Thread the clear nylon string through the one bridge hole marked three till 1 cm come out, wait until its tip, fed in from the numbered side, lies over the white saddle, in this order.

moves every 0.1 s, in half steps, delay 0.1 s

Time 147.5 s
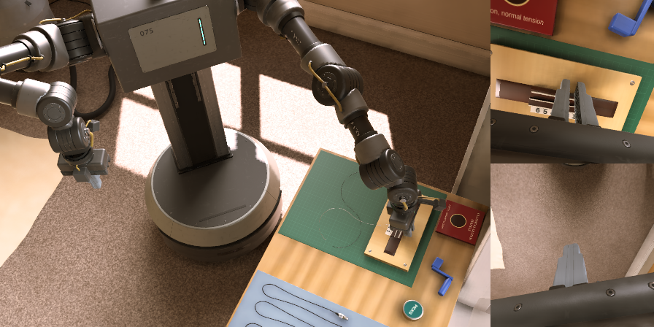C557 R368821449500600500600500495000e312731466 L565876432518598490453500412009e522793492

L495502504
L495500504
L495500504
hold
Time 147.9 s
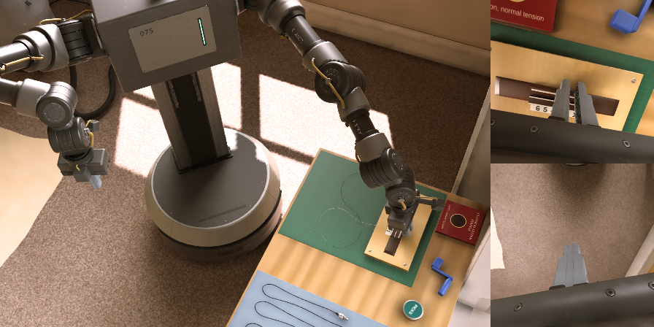C557 R368821449500600500600500495000e312731466 L564876433518598490453500412009e524791493

L496500501
hold
L502498499
L506498498
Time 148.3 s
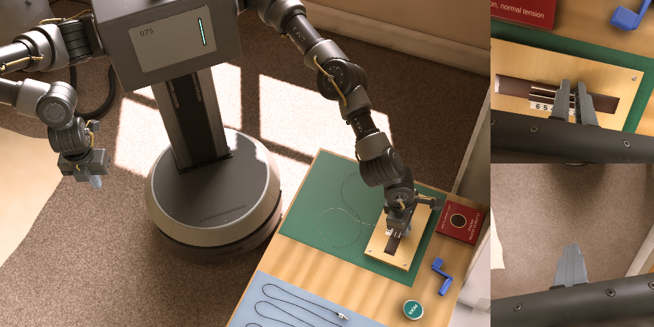C557 R368821449500600500600500495000e312731466 L564876433518598490453500412009e524791494

L506496498
L503496497
hold
hold
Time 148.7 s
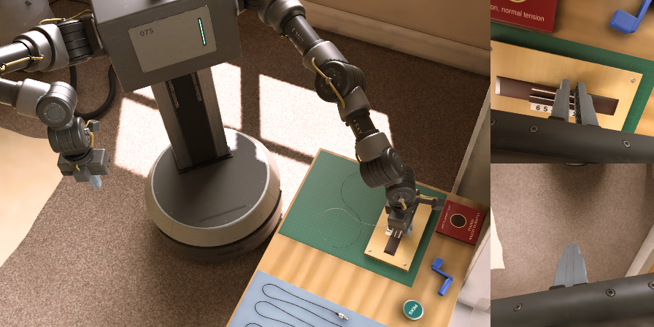C557 R368821449500600500600500495000e312731466 L565876432518598490453500412009e523792493

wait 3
L501500502
L501502502
hold
hold
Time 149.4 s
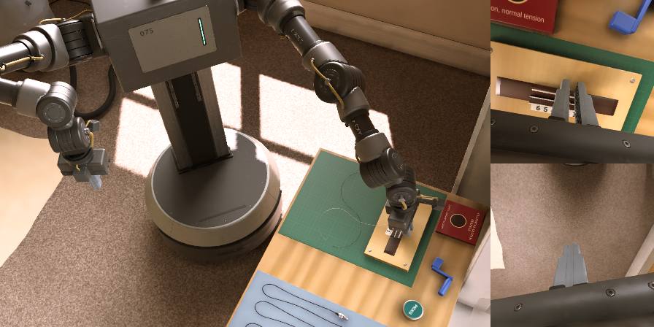C557 R368821449500600500600500495000e312731466 L565876432518598490453500412009e523792493

hold
L500488500
L499476503501498502524
L491462511502496506500
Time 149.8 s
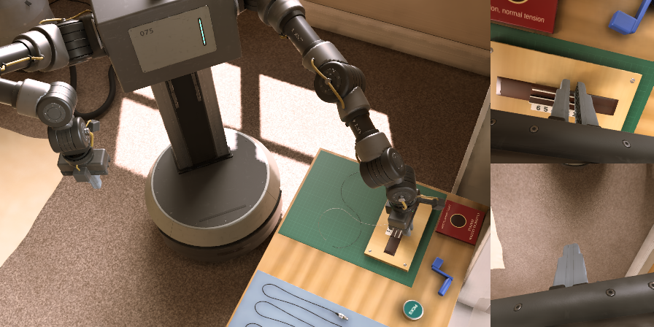C557 R368821449500600500600500495000e312731466 L565875432518598490453500412009e523792493

L481458524506492511500
L471462533507490514500
L460474539508490516500
L456484538507492514500
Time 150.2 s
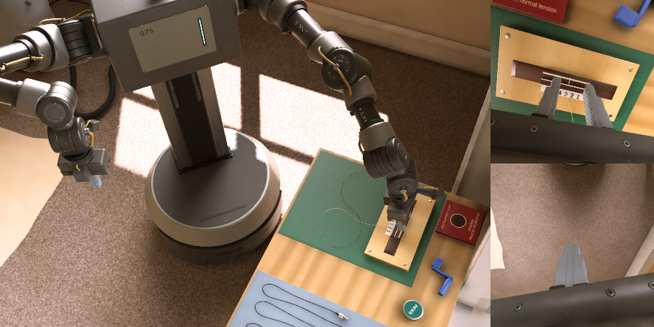C557 R368821449500600500600500495000e312731466 L561868437512599494458500409033e527784495

L457492536506494511500
L465494527503496508500
L473498520
hold
